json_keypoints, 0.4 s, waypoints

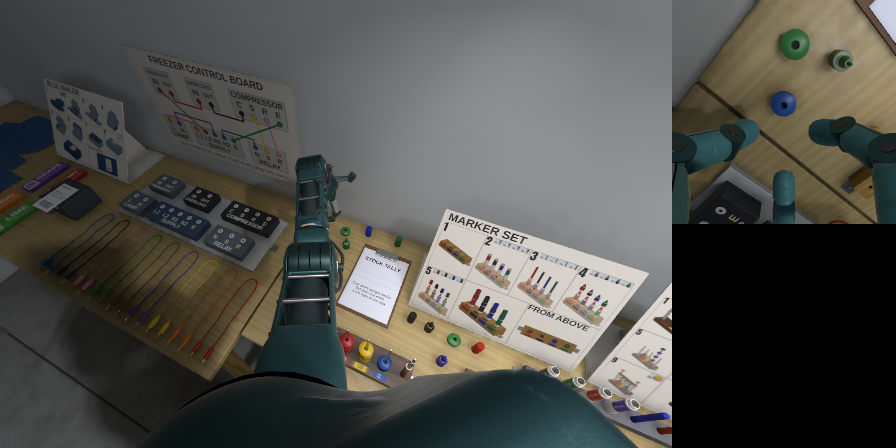R 593 -343 901, 0 0 -100, -69 72 0, 44, tips 0 -31 153, 26 15 153, -26 15 152. Base. Head -35 52. Camera 92 -43 1589, 50 -35 -79, -57 -82 0
{"arm": {"points": [593.3, -343.0, 1020.7, 615.4, -365.9, 900.6, 570.9, -319.5, 900.8], "thumb": [0.0, -30.6, 152.8], "index": [26.4, 15.2, 152.6], "middle": [-26.2, 15.1, 152.3]}, "base": [0.0, 0.0, 0.000], "head": [-0.610, 0.907]}

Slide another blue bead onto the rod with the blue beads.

{"arm": {"points": [593.0, -342.6, 954.2, 615.1, -365.4, 834.2, 570.8, -319.2, 834.3], "index": [26.1, 15.5, 152.7], "middle": [-26.2, 15.3, 152.2]}, "head": [-0.608, 0.907]}
